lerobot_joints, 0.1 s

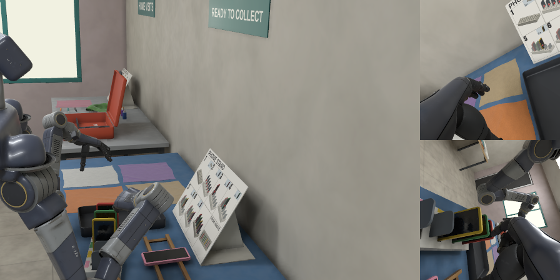R joints 41 33 -55 105 89 -89 -94, 388 -9 177, 32 55 -77, -61 74 28, 57, tips 15 -2 124, 15 96 125, 6 44 74, -10 40 66, -21 39 59. L joints 38 30 18 116 24 -108 -31, 399 450 202, 17 3 -98, -97 -17 -17, 96, tips 15 12 123, 21 -106 124, 4 -106 125, -13 -107 122, -28 -104 102. Torso joints 583. Base. Camera -23 -1289 820, 45 85 -28, 89 -46 4
{"right_j1.pos": 41.0, "right_j2.pos": 32.8, "right_j3.pos": -55.1, "right_j4.pos": 104.9, "right_j5.pos": 88.6, "right_j6.pos": -88.7, "right_j7.pos": -93.6, "right_grip.pos": 60, "right_thumb_x.pos": 14.8, "right_thumb_y.pos": -2.4, "right_thumb_z.pos": 124.0, "right_index_x.pos": 15.2, "right_index_y.pos": 96.1, "right_index_z.pos": 125.3, "right_middle_x.pos": 6.4, "right_middle_y.pos": 43.8, "right_middle_z.pos": 73.7, "right_ring_x.pos": -9.8, "right_ring_y.pos": 40.3, "right_ring_z.pos": 65.9, "right_little_x.pos": -21.2, "right_little_y.pos": 39.0, "right_little_z.pos": 59.3, "left_j1.pos": 38.2, "left_j2.pos": 30.0, "left_j3.pos": 17.8, "left_j4.pos": 115.7, "left_j5.pos": 24.4, "left_j6.pos": -107.6, "left_j7.pos": -31.2, "left_grip.pos": 100, "left_thumb_x.pos": 15.1, "left_thumb_y.pos": 12.0, "left_thumb_z.pos": 123.1, "left_index_x.pos": 21.1, "left_index_y.pos": -105.7, "left_index_z.pos": 124.2, "left_middle_x.pos": 4.0, "left_middle_y.pos": -106.2, "left_middle_z.pos": 125.3, "left_ring_x.pos": -12.5, "left_ring_y.pos": -106.9, "left_ring_z.pos": 121.5, "left_little_x.pos": -28.1, "left_little_y.pos": -104.4, "left_little_z.pos": 102.2, "t1.pos": 582.8, "forward.pos": 0.0, "left.pos": 0.0, "turn_left.pos": 0.0}

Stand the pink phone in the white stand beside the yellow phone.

{"right_j1.pos": 37.6, "right_j2.pos": 37.1, "right_j3.pos": -54.0, "right_j4.pos": 101.6, "right_j5.pos": 88.0, "right_j6.pos": -87.5, "right_j7.pos": -84.7, "right_grip.pos": 60, "right_thumb_x.pos": 14.7, "right_thumb_y.pos": -2.4, "right_thumb_z.pos": 124.0, "right_index_x.pos": 15.3, "right_index_y.pos": 95.9, "right_index_z.pos": 125.3, "right_middle_x.pos": 6.4, "right_middle_y.pos": 43.9, "right_middle_z.pos": 73.3, "right_ring_x.pos": -9.9, "right_ring_y.pos": 40.3, "right_ring_z.pos": 66.0, "right_little_x.pos": -21.0, "right_little_y.pos": 39.1, "right_little_z.pos": 59.4, "left_j1.pos": 38.2, "left_j2.pos": 30.0, "left_j3.pos": 17.8, "left_j4.pos": 115.7, "left_j5.pos": 24.4, "left_j6.pos": -107.6, "left_j7.pos": -31.2, "left_grip.pos": 100, "left_thumb_x.pos": 15.1, "left_thumb_y.pos": 12.0, "left_thumb_z.pos": 123.1, "left_index_x.pos": 21.1, "left_index_y.pos": -105.7, "left_index_z.pos": 124.2, "left_middle_x.pos": 4.0, "left_middle_y.pos": -106.2, "left_middle_z.pos": 125.3, "left_ring_x.pos": -12.5, "left_ring_y.pos": -106.9, "left_ring_z.pos": 121.5, "left_little_x.pos": -28.1, "left_little_y.pos": -104.4, "left_little_z.pos": 102.2, "t1.pos": 582.8, "forward.pos": -0.1, "left.pos": 0.2, "turn_left.pos": 0.0}
